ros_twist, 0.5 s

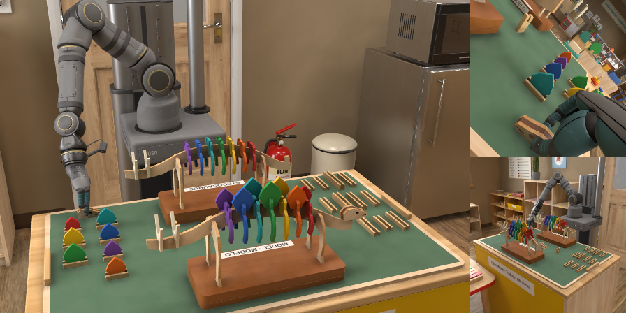R 371 -251 31, 0 0 -100, 100 -1 0, 5, tips 13 27 104, 13 52 105, 5 37 56. Base. Camera 1560 -263 653, -87 30 -39, 32 95 0

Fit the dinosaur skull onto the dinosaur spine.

twist: {linear: {x: 0.046, y: 0.015, z: 0.100}, angular: {x: 0.01, y: 0.01, z: 0.00}}
gripper: {position: 0.000}
thumb: {thumb_x: 0.000, thumb_y: 0.000, thumb_z: 0.000}
index: {index_x: 0.000, index_y: 0.000, index_z: 0.000}
middle: {middle_x: 0.000, middle_y: 0.002, middle_z: -0.005}
cmd_vel: {linear: {x: 0.000, y: 0.000}, angular: {z: 0.000}}
